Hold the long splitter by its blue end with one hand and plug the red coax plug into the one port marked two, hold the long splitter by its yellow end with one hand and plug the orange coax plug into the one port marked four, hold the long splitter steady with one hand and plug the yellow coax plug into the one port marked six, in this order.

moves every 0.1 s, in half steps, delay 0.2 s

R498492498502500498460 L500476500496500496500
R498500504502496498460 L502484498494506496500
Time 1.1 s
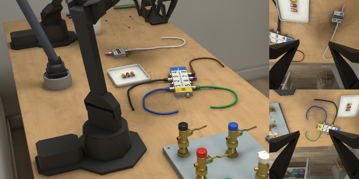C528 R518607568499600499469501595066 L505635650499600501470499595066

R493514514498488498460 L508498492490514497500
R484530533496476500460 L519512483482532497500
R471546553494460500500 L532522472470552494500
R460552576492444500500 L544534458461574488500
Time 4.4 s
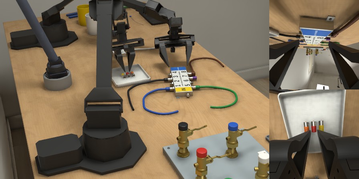C528 R488676625505598479403499475015 L535670621511558419599496510066

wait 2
R504502502 L510462501494498494500
R504508502 L508500500496498498500
R502514502 L504522498498500498500
R502516500 L496534496
L482504491498508496500
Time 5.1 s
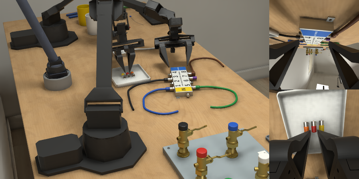C528 R488677626505598479403499475015 L536670621511557419599496511066

L469462484494514492500
L461444482492518492500
L459438480492518492500
L467434478
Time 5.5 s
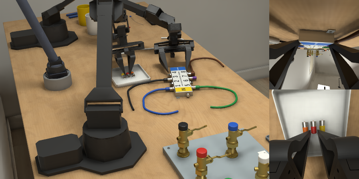C528 R488679626505598479403499475015 L534676622509558419600495507066

hold
hold
hold
L499430486
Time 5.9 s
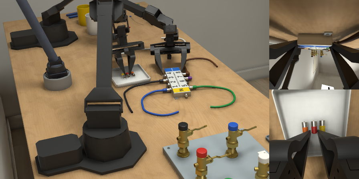C528 R488679626505598479403499475015 L529677621504557418600495501066

hold
hold
R502498502502500500485
hold
hold
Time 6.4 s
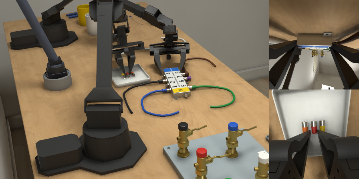C528 R488679626505598479403499475015 L529677621504557418600496501066

L501430488
R504480504504500498500
R503446510510500499500
R506414508512496499500
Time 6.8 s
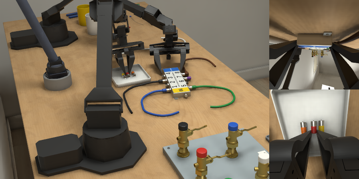C528 R488679626505598479403499475010 L529677621504557418600496501066

R508386500512490499500
R519376487516468501500
R536390468520436501500
R551420443518410503500
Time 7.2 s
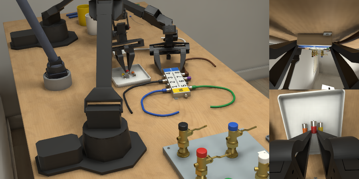C528 R488672624505598480405499469010 L529677621503557418600496501066

R560448429518394501500
R562462421514388497500
R564470419514386495500
R564472419511386491500
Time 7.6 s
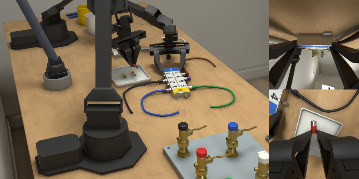C528 R496667614511599489435499424010 L529677621503557418600496501066

R564476419509386488500
R560484425507396486500
R553496437507410486500
R543512452505436488500
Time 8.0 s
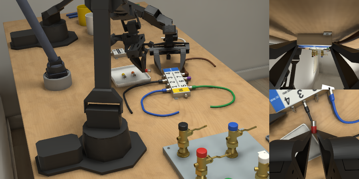C528 R505668601518598499493500400010 L529677621503557418600496501066

R530528472502464494500
R519528485500484496500
R510516495
hold
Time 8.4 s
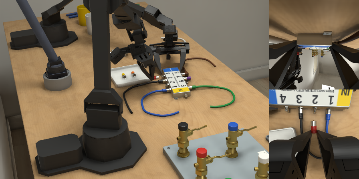C528 R510672595521598504521500402010 L529677621503557418600496501066

hold
hold
hold
hold
hold
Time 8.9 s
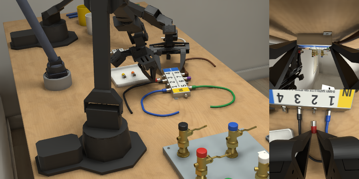C528 R510673595521598504522500402010 L529677621503557418600496501066

R504504504502504502500 L500458494496502494497
R505510510504508502500 L500480498498500496500
R507520512504512504500 L500486500
R509524515504516506500 L500484500500500496497
R515522515 L502480498
R517514515
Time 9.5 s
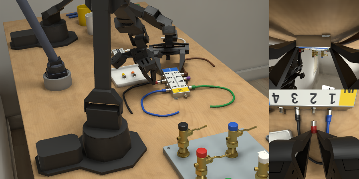C528 R511677595519598503517500401010 L528678621503557418600496501063

R515504515
R511496513504502500500
hold
R507492512
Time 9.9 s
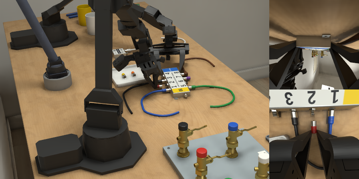C528 R512680595518598502514500401010 L528678621503557418600496501063

hold
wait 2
R509490511
R513490513
R517490513
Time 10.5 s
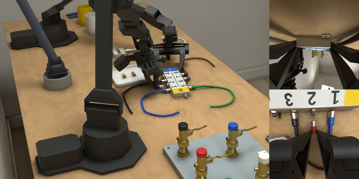C528 R512680595517598502514500401010 L528678621503557418600496501063

R519490513
R519490511 L496480494500504496500
R517488511504500498500 L491482489500506496500
R516488509 L489482487
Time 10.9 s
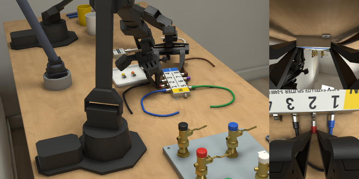C528 R514680596517598502514500401010 L528678621503558418600496501063

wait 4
R523482511506500494500 L475484479500512496500
R533474512508502492500 L462488470500518496500
R545470512511502491500 L442492457500526496500
R555468513513504491500 L427496444500532498500
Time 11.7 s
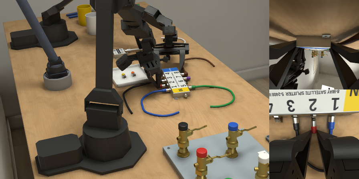C528 R514680596517598503514500401010 L528678621503558418600496501063

R561466513 L421498438500534498507
R561464515513502489500 L417498433500534498507
R557464517 L418500431500532498507
hold
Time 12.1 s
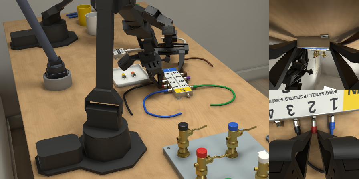C528 R516680595517598503513500401010 L527678621500558419600496497066

hold
hold
hold
hold
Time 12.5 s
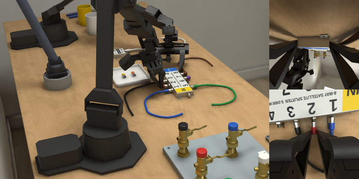C528 R517679596517598503513501401010 L527678621499559419600496496066

hold
R527472515510500493500 L458494464500516496500
R507478514506500496500 L494488494500504496500
R493478512506500498500 L512486507500496496500
R483476509 L521484515500492496500
R480474507 L519484513500494496500
R480474505 L510484509500498496500
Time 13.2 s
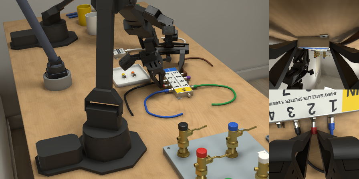C528 R516679596517598503512501401010 L528678622500559419600496497065

R486474503 L502484502498502496507
R494472504508500496500 L498484498498504496500
L496484498
hold
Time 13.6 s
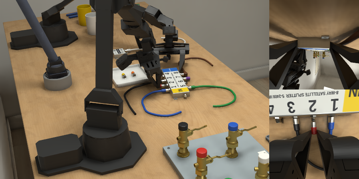C528 R514679596517599503513501401010 L528678622500559419600496498064

hold
hold
R496472508506500496500 L502448494496502492510
R487468509506500494500 L507412490493502488500
R481454513506498492500 L507390490
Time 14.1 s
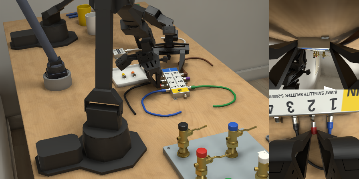C528 R514679595517598503512501401010 L528678622500559419600496497064

R479440515509498490500 L507374490
R483436513 L509368490
R489438513 L511376491
R495448512 L508394492
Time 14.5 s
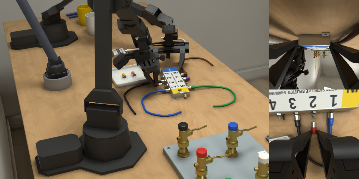C528 R511677596520598503513500401010 L527674622500559419600496497066

L508408492493500488500
hold
hold
hold
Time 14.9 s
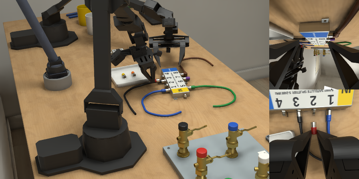C528 R510674595520598502513500401010 L528670622500559419600496497066

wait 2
L507422490495496488500
L507424490497492490500
L507426486499484490500
L507434484500478492500
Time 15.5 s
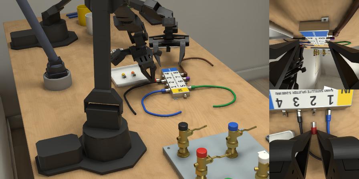C528 R510674595520598502513500401010 L528669621501559419600496498066

L505464486502480494500
L501492488502488498500
L500492492
L502484494
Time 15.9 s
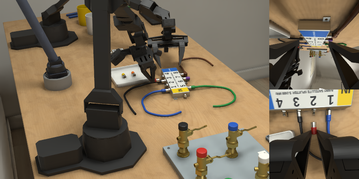C528 R510674596520598503513500401010 L528671620508562422600497508066

hold
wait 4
L502494496
L502508496
L500516496496504496500
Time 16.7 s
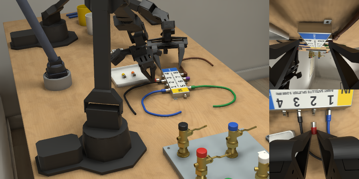C528 R510673596521598503513500401010 L528672620509562422600497508066

L496518498498510496500
L494510498498514496500
L492498498498516498500
L492492494498514498500
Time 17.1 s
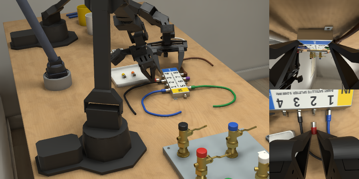C528 R510673596521598503513500401010 L527676620507562422600495505066

hold
R503468514
L500484494
hold
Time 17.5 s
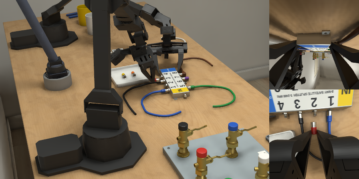C528 R510673596521598503513500401010 L526677620502562422600495499066

hold
R504488506504498498500 L502484496498502496497
R506508500502498498500 L502486500
R506524496500496498500 L502486500500500496500
R508536492 L500486500500500496497
R512532497500496498500
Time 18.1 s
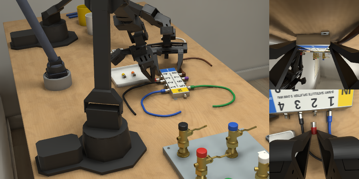C528 R510674596521598504513501401010 L526677620502562422600495499064

R516518505
L500484500500502496500
R510500505502498500500
R508496506
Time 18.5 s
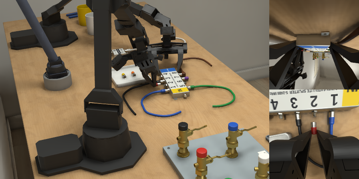C528 R511678595521598503515500401010 L526677620503562422600496500064

hold
hold
hold
hold
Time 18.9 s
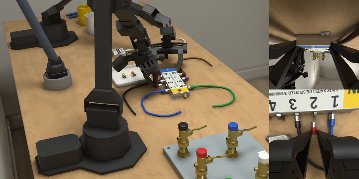C528 R512679595521598503516500401010 L526677620503562422600496500064

R508498504
R512500503
R514500503
R516498505 L500484500
R516496507502500498500 L494486496500504496500
R514492507 L488486491500508496500
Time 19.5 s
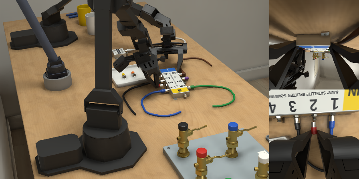C528 R513679595521598503516500401010 L526677620503562422600496500064

R516492509
hold
hold
hold
R512492507 L489486489
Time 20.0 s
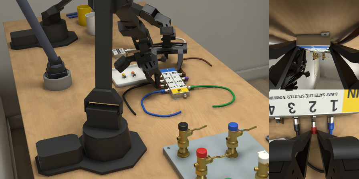C528 R514679595521598503516500401010 L526677620502562422600496499064

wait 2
R520484509506502496500 L475488481500514496500
R529476512510502497500 L461492472500522496500
R541472512512502495500 L442496459502532498500
R553470511512502493500 L427498448500538498500
R557468511 L419500440500540498507
R559468511513502491500 L413502435500538498507
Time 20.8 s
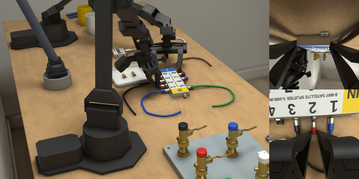C528 R514679595520598504516501401010 L525678621499563422600496495066

R558468509 L415502435500536498500
hold
hold
hold
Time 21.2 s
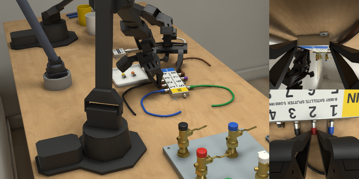C528 R515679596520598506517502401010 L525677621496563423600497493066

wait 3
R534474508508502492500 L448496459500522496500
R514480509506502496500 L481488483500510496500
R504484508506500498500 L500486498500502496500
R498486508 L514482509498496496500
L512484505498498496500
R502484508 L504484500498500496500
R504484506504500498500
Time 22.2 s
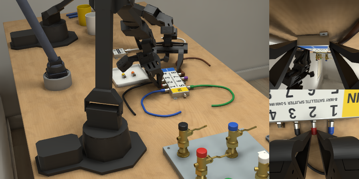C528 R515679596520598506516503401010 L525677621496563423600497493066

L500484498
hold
L500484498500502496500
hold
hold
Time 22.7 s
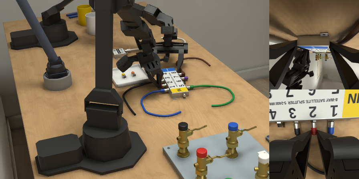C528 R515679596519598506516503401010 L525677621496563422600497493066

R504484506504500498510 L506454494496488492510
R504484506504500498508 L509430490493474490500
L511422491491474489500
hold
hold
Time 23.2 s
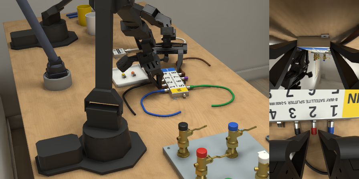C528 R515679596519598506516503401018 L526678621503563422600497502066

L508426492
hold
hold
R505464510506500498540 L509414490
R505444512510502497540 L509398490493500490500
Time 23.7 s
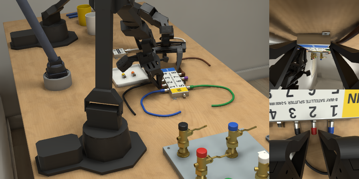C528 R515679596519598506516503401018 L526677621506562422600497505066

R509412511516508499540 L504372492492496494500
R514386509524518503537 L498352492494488504500
R524390499539544514500 L488354495499466528500
R535410488555568527500 L474372497501446550500
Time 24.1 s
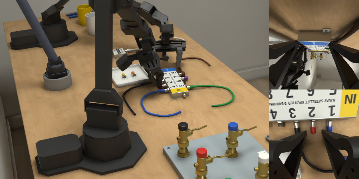C528 R515676595519598506514504401042 L525673621506563422600499507066

R543434482566588542500 L464400500504430566500
R547456476567596550500 L458422502506424572500
R549466477565600560500 L458434502506418572500
R551472475561598565500 L458438502506416570500
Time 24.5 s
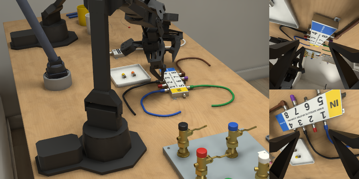C528 R519666594508596525478527406066 L522664622507569427588530537066

R549484475554596575500 L458438500506412566500
R548492472548592583500 L458440500507410564500
R543498474542582584500 L456440500505408560500
R537506478534568578500 L456442502505406558500
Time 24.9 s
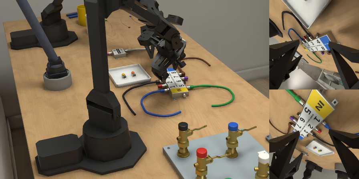C528 R526664590494585552425531441066 L515664623507577437540556573066

R527512485525548557500 L456444502505404556500
R517516491516528535500 L456444502505402552500
R508514494509514519500 L456444502505400550500
L456446504506398546500
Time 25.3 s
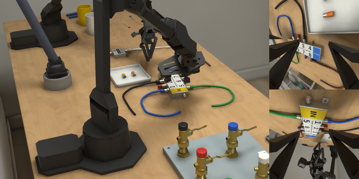C528 R531666586486571569403505475066 L508664624508585447474553581066

L456446504504396544500
L456448504504396540500
L458450502504394538500
L458456502504396534500
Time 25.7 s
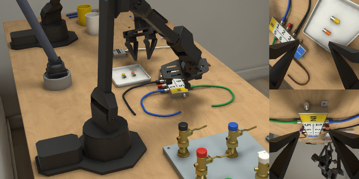C528 R532667586485568571402500479066 L501665625509591458420531551066

L460482504506404530500
L464506504509418524500
L476514503505446514500
L486514499502472506500
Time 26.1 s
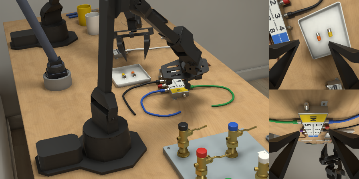C528 R532667586485568572402500479066 L494666626509595470400508498066

L494510498
hold
hold
hold
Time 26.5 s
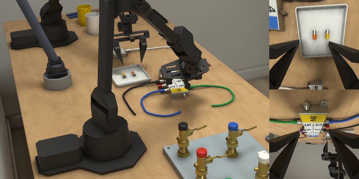C528 R532667586485568572402500479066 L492669627509596474402504481066

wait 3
R502502506 L502494492498496498460
R505508510500498500500 L505496488496494498460
R503516510 L505506482496490498460
R504518508500498500500 L505514480498490498464
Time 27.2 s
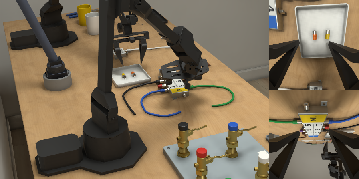C528 R532668586484568571402500479066 L492670626509596474402504480061

R504512506 L503520484498492498500
L501518488500496498500
L502508492
hold
